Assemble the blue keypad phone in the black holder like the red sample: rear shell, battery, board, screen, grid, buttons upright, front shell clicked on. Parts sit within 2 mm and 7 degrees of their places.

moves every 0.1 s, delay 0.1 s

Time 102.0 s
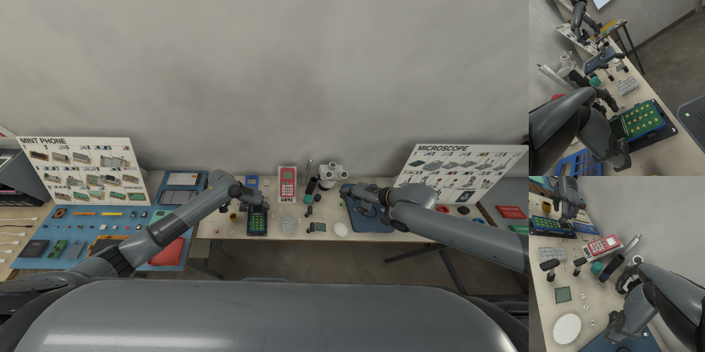C556 R585652324500600500445500584024t517519607i526574609m506544575r487540567e629554237 L489673325499600491401498489035t517489613i527418615m506456575r487460566e412610262

hold
hold
L500496500
L500493500
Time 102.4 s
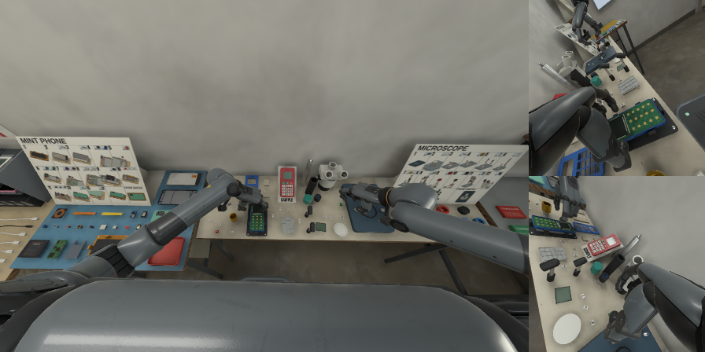C556 R585652324500600500445500584024t517519607i526574609m506544575r487540567e629554237 L488673326499600491401498489035t517489613i527418615m506456575r487460566e412609262

L500493500
L500495499
L500497499
L499499500
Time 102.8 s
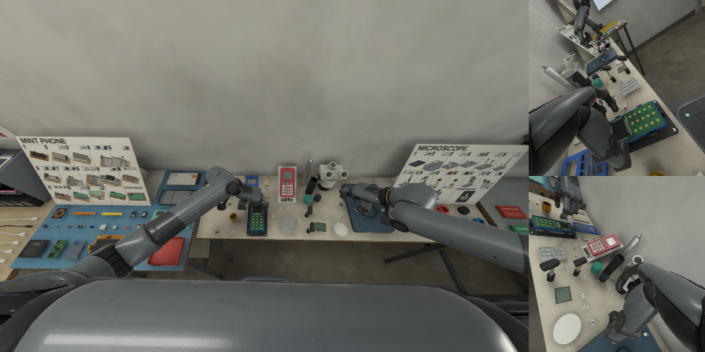C556 R585652324500600500445500584024t517519607i526574609m506544575r487540567e629554237 L489670325499600491401498489035t517489613i527418615m506456575r487460566e411609262

hold
hold
Li500499500
Lt515492503i501491502m500500505r500500501
Lt539473501i502475502m500489531r500501515
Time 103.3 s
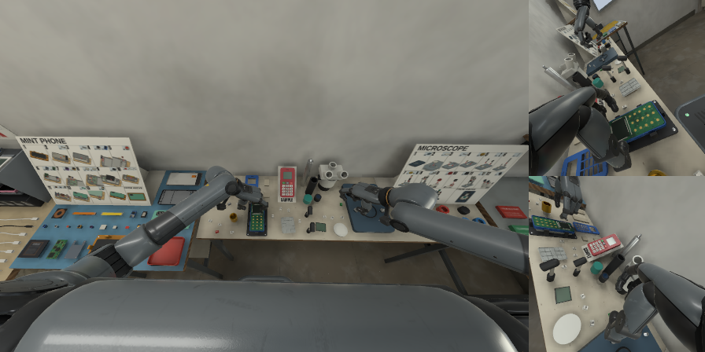C556 R585652324500600500445500584024t517519607i526574609m506544575r487540567e629554237 L488670326499600491401498489035t517489613i527418615m506456575r487460566e411609262

Lt552449488i505454492m500446550r499474547
Lt540432470i505455486m500403529r494424547
Lt506430460i503468484m500402496r492402520
Li502484489m500438476r492417485
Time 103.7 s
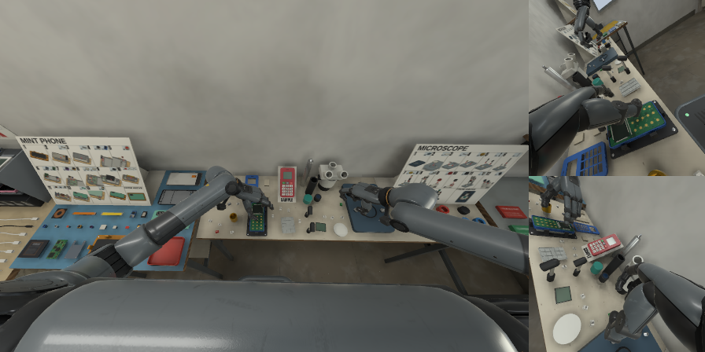C556 R585652324500600500445500584024t517519607i526574609m506544575r487540567e629554237 L488670326499600491401498489038t576433597i532369607m506388625r484417620e411609262

Lt486478486i501494494m500486491r497469485
Lt493497500i500502502m500508506r499494495
Lt495507510i499511510m500551522r503527515
Lt489514515i498516513m500594498r507576508
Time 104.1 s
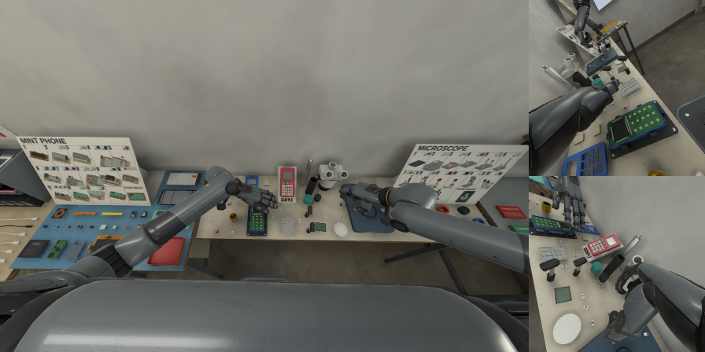C556 R585652324500600500445500584024t517519607i526574609m506544575r487540567e629554237 L488670326499600491401498489023t562400577i533364604m506358612r479363605e411609262

Lt479519516i498522514m500594458r508597470
Lt479515511i498517509m500560443r505573445
Lt484510505i499509504r501528447
Lt493505501i500502500m500502486
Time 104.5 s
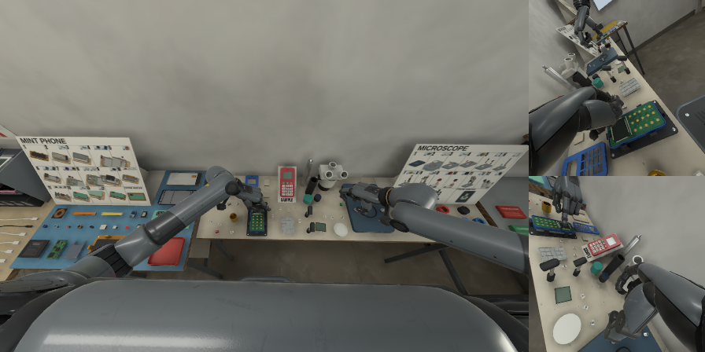C556 R585652324500600500445500584024t517519607i526574609m506544575r487540567e629554237 L488670326499600491401498489000t541419594i529390622m506460576r487463575e411609262

Lt497503500i500498498m500500493r500499492
L500498500i500497498m500499495r500500497
L500490500t499501500
L500481499500499500500
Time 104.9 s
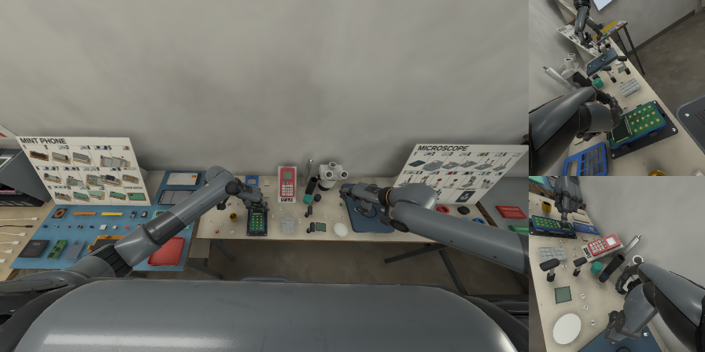C556 R585652324500600500445500584024t517519607i526574609m506544575r487540567e629554237 L488669325499600490401498489000t536423595i529393623m506460565r487463560e411609262

L499470496501495500500
L499463493501490500500
L497464488501482500500
L496472484501476500500
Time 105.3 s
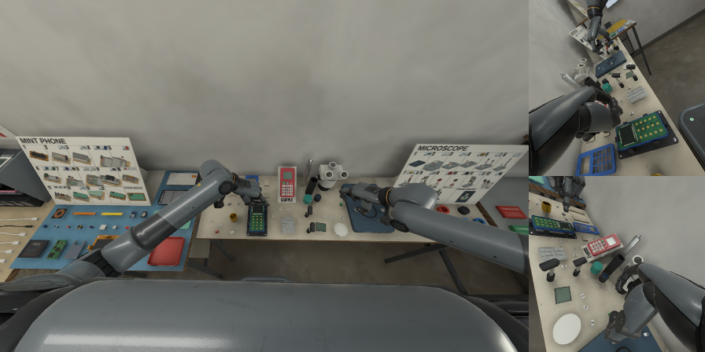C556 R585652324500600500445500584024t517519607i526574609m506544575r487540567e629554237 L488655324500600492403498478000t535423595i529393623m506460565r487463559e407607259

L496484482502473500500e503510456
L497494482502471501500
L497500482502471501500
L497505483502472501500
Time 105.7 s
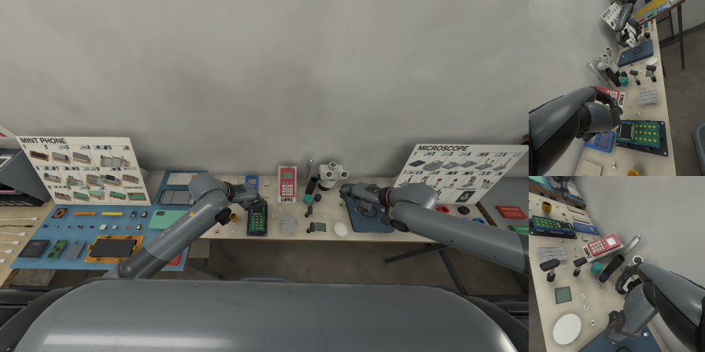C556 R585652324500600500445500584024t517519607i526574609m506544575r487540567e629554237 L487649316502600495420499440000t535423595i529393623m506460565r487463559e407611241

L497513483502471502500
L498521482502472502500
L498534484502475502500
L498545487501479502500
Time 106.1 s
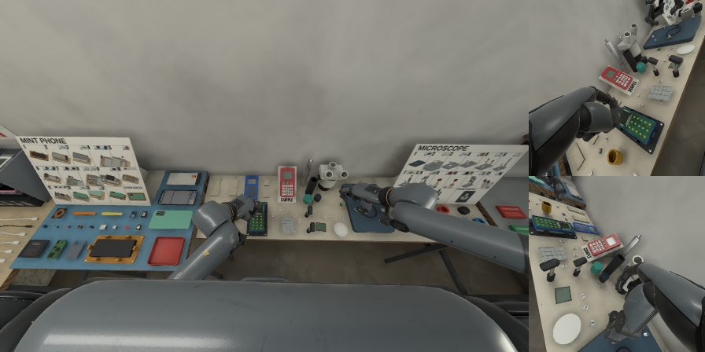C556 R585652324500600500445500584024t517519607i526574609m506544575r487540567e629554237 L485655309502600499452500412000t535423595i529394623m506460565r487463559e418613220

L500545491501486502500
L500539495501493501500
L500528498
L500518499
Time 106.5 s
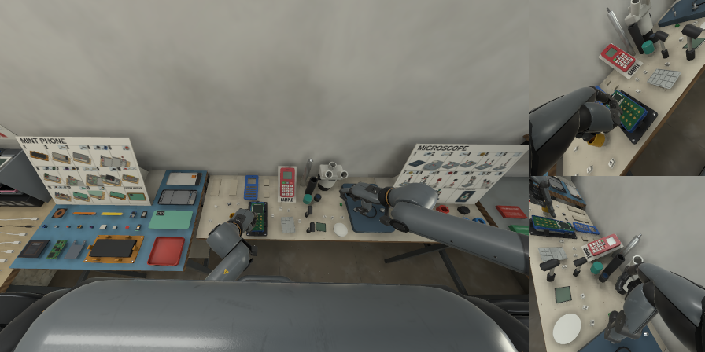C556 R585652324500600500445500584024t517519607i526574609m506544575r487540567e629554237 L485673306500600500468500405000t535423595i529394623m506460565r487463559e428613209

L500509499500500500500
hold
hold
hold
L501501501
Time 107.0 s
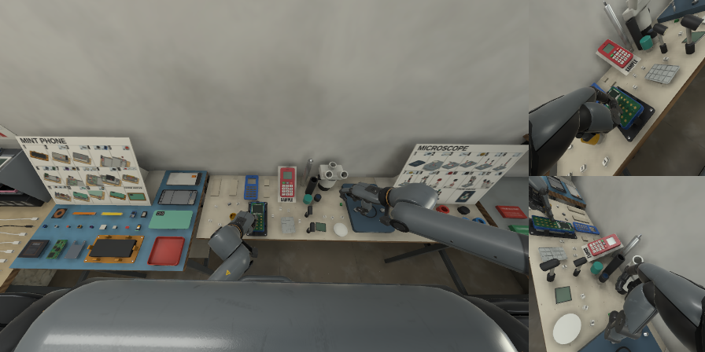C556 R585652324500600500445500584024t517519607i526574609m506544575r487540567e629554237 L485676305500600500468500405000t535423595i529394623m506460565r487463559e429613209

L502503501
L502504501
L501505501
L500506500
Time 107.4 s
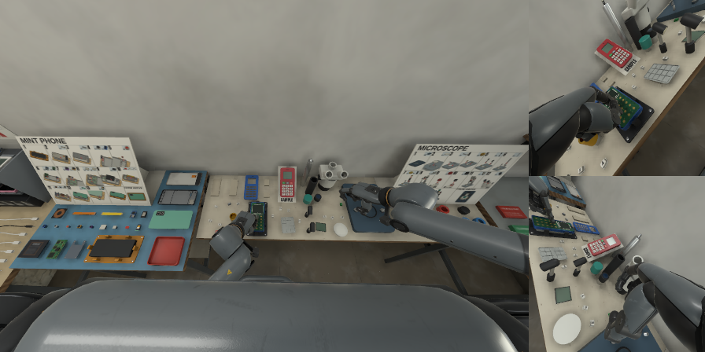C556 R585652324500600500445500584024t517519607i526574609m506544575r487540567e629554237 L486677306500600500468500405000t535423595i529394623m506460565r487463559e430614210

L500506500
L500505500i500496497
L500499500i500496497
Li500496497
